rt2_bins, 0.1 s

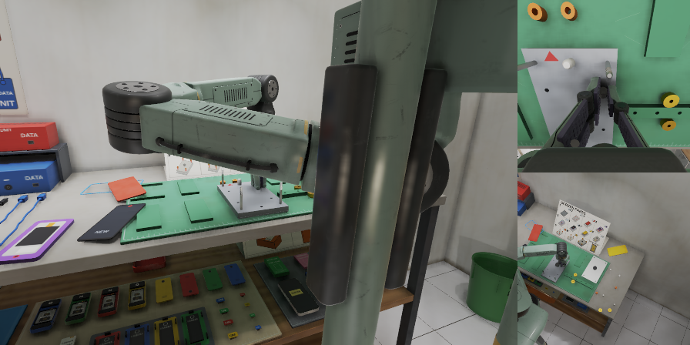R 640 27 41, 0 0 -100, 2 -100 0, 9. Base. Camera -59 284 284, 90 -33 -28, -34 -94 1

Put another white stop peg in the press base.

0 128 128 128 128 128 128 205 128 128 128
